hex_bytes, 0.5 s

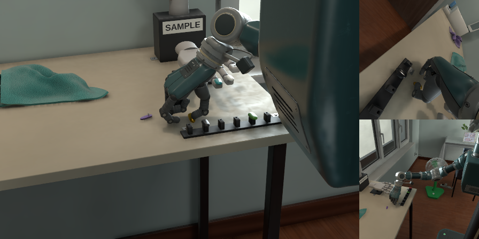R 2 532 1023, -2 99 17, -94 4 -35, 13, tips 17 27 106, 17 67 108, 7 43 74, -10 40 66, -21 39 60. Base. Camera 534, -1 46 89, 100 2 0

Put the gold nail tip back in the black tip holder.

7DE7C67CD800800800DB88097F47FB800800800800800800800800800800800800800800800
